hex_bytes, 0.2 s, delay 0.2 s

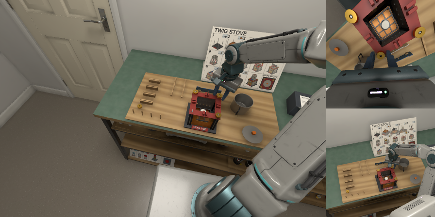R 261 565 479, 0 100 0, -74 0 67, 34. Camera 709, 0 81 58, 100 0 0

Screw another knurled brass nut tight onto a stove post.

80080080080480276CFFF
